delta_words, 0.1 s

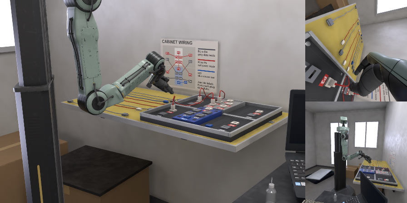R 69 408 1836, 61 70 37, -53 1 85, 15, tips 20 32 149, 20 80 150, 8 52 89, -13 48 80. Base. Camera 531, -1 24 97, 100 2 0

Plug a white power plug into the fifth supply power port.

R up 6 away 26 cw 9 tipright 2 open 1t500500500i500500500m500500500r500500500 B500500500
